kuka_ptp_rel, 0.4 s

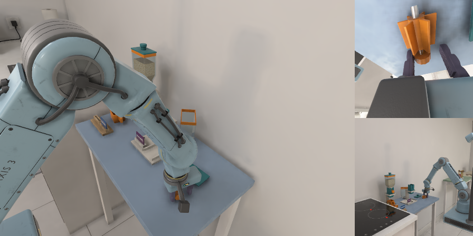R joints 8 36 5 113 -14 37 -86, 530 -40 18, 0 0 -100, 97 -23 0, 48. Torso joints 448. Base. Camera 260 -329 564, 56 62 -55, 76 -64 6

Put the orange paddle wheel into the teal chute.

GRIP(0.0)
